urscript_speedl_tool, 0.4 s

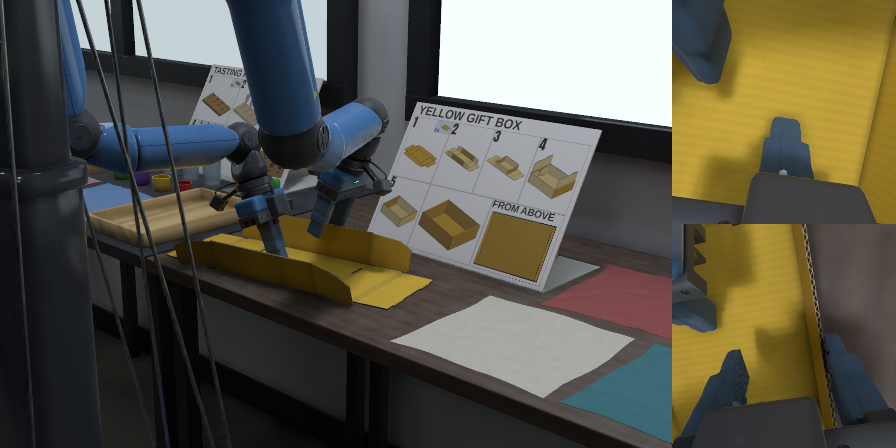R -15 483 1590, -32 94 14, 55 6 83, 61. L -100 534 1550, 32 93 -21, -54 0 -84, 0. Base. Camera 553, 0 29 96, 100 -1 0

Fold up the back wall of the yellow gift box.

speedl(in_tool([0.000, -0.011, -0.001, 0.00, 0.00, 0.00]), a=5) # right
rq_move(90) # right
speedl(in_tool([0.000, 0.000, 0.000, 0.00, 0.00, 0.00]), a=5) # left
rq_move(255) # left
set_base([0.000, 0.000, 0.000])
